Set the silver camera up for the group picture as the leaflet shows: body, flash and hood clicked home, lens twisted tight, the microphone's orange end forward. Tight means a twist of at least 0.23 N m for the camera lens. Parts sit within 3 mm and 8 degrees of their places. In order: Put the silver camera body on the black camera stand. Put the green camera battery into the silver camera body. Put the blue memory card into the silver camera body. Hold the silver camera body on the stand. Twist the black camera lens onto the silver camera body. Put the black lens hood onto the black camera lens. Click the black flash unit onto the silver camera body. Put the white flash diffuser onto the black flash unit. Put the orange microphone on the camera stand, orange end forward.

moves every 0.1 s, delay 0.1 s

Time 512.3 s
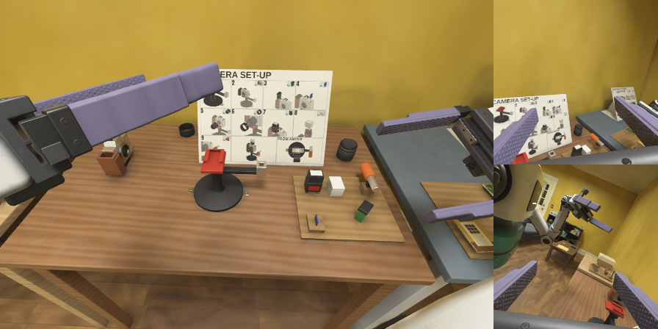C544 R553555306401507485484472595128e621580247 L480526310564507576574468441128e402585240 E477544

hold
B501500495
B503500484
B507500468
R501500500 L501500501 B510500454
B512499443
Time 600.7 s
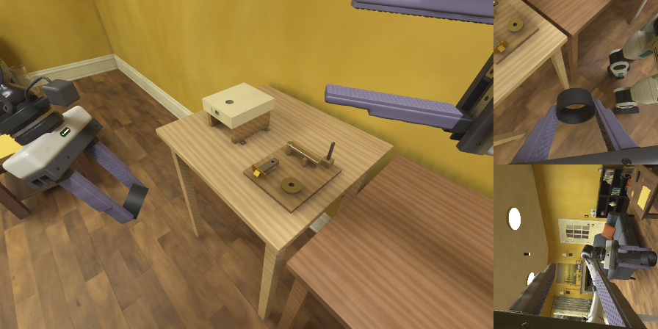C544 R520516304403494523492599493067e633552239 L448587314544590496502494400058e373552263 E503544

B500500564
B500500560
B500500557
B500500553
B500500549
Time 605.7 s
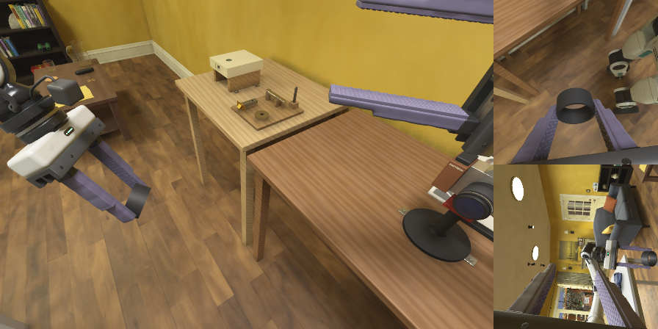C544 R521516304403494524492599493067e633552237 L449587314543590495501494400058e374552264 E503544

B500500437
L500499499 B500500445
R499500500 B500500454
L499500500 B500500464
R499500500500499500500 B500500475
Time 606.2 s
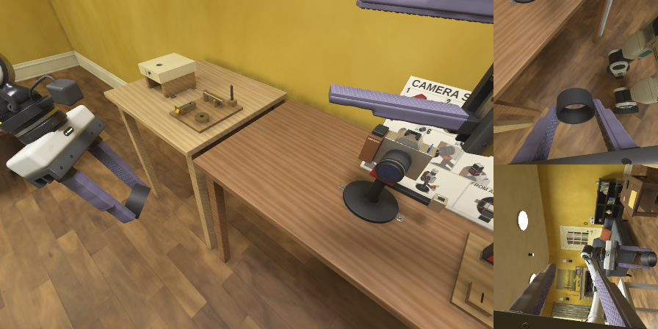C544 R521516304403494524492599493067e633552237 L449587314543590495501494400058e374552264 E503544

L499500500 B500500487
R498500501
L499500499
R500500500
L500500500
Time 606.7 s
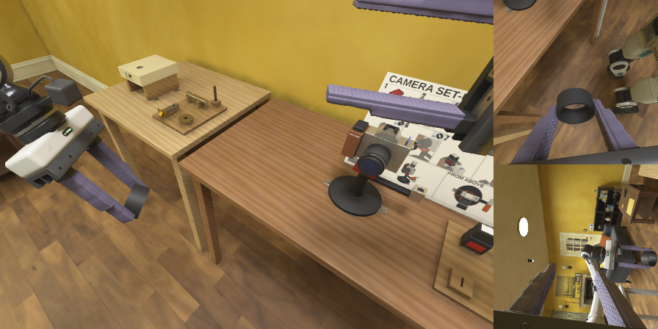C544 R521516304403494524492599493067e633552239 L449587314543590495501494400058e374552264 E503544

hold
hold
L508499498499498499500
L519498496498496497500
L531497493496494495500
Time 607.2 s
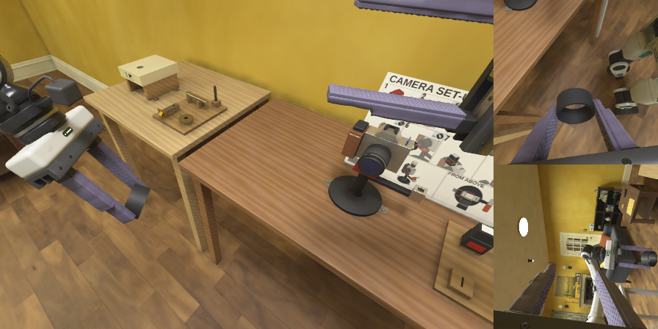C544 R521516304403494524492599493067e633552238 L450586314544590495502493400058e374552264 E503544

L540496492494492493500
L547497492493490492500
L552497493493489491500
L554498495493488490500
L554500497493488490500
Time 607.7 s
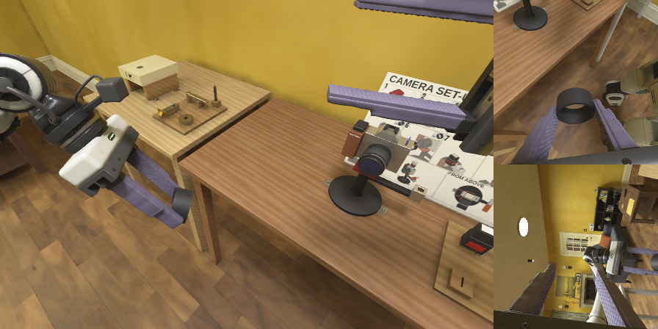C544 R521516304403494524492599493067e633552238 L473585310556583494517481403058e380557271 E503544

L553501499493488490500
L553502501493488490500
L553503504493488490500
L553504506492488490500
L552505508492487489500
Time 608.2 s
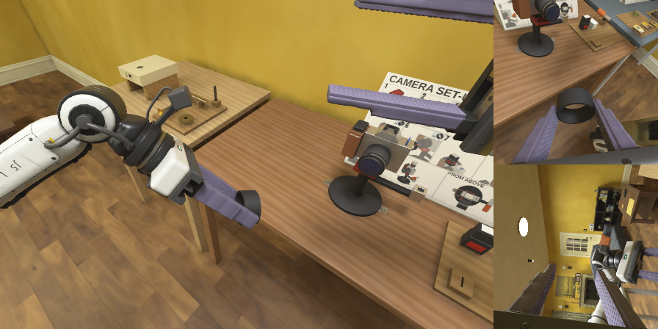C544 R521516304403494524492599493067e633552238 L503586309571571497533463413058e393567280 E503544

L551505511493487489500
L549506513493487490500
L548506514493487490500
L545507516493487489500
L542507517493487489500
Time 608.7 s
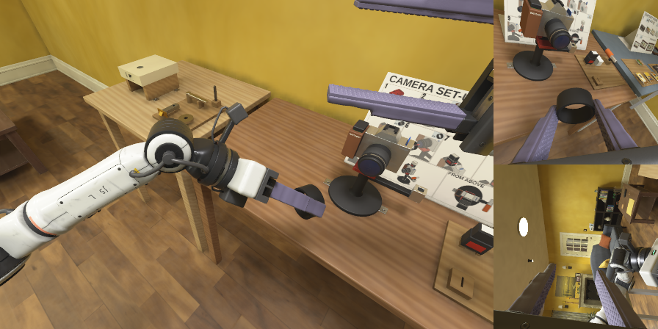C544 R521516304403494524492599493067e633552238 L532588315583556505543443430058e411577284 E503544

L538506518493487490500
L535506519492487490500
L532505519492487490500
L528503520493486490500
L524502519493486490500
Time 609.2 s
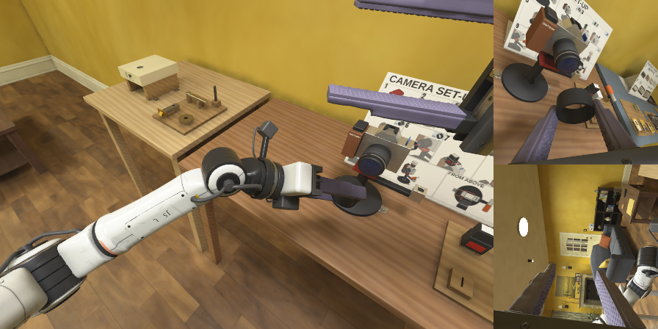C544 R521516304403494524492599493067e633552238 L553591324590540518544425451058e428588282 E503544

L520501518493487490500
L515500517495490492500
L511500515497494495500
L506500509499497498500
hold
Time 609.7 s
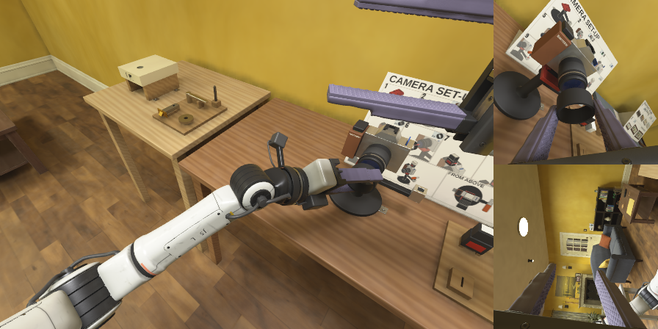C544 R521516304403494524492599493067e633552238 L564591333590529532539414468058e440594276 E503544

hold
L505501507
L510501512499499501500
L510500511
L506499508
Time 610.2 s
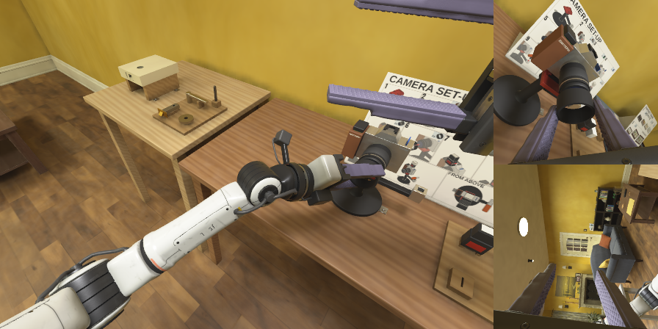C544 R521516304403494524492599493067e633552238 L567591337590529533539413469058e444593278 E503544

L504500507
L505500507
L505500508
L507500511
hold
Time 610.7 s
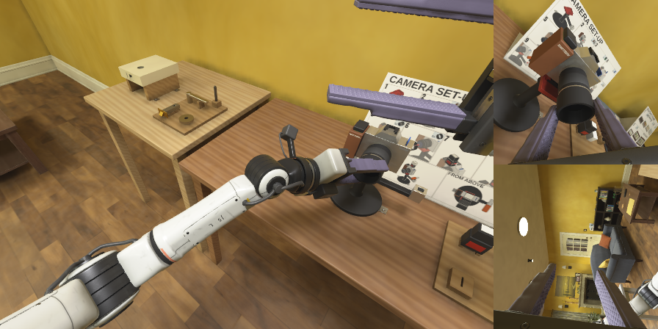C544 R521516304403494524492599493067e634552239 L569591340590529532539413469058e447591280 E503544

L506501510
L504501508
L502501505
L500501502
L498501499
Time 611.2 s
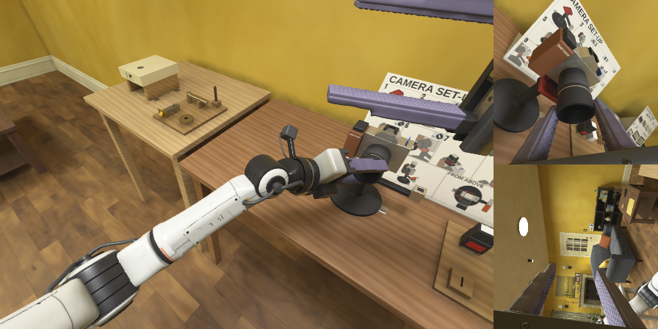C544 R521516304403494524492599493067e633552239 L569591339590529532539413469058e447591280 E503544

L498500499e497500500
hold
hold
hold
L497501498
hold
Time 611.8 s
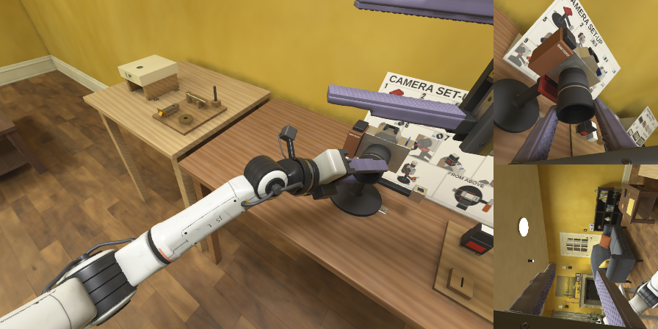C544 R521516304403494524492599493067e633552238 L569591339590529533539413469058e445591280 E503544

hold
L498501499500499500511
L498501500
L499501500
hold
L499500500500500500500
hold
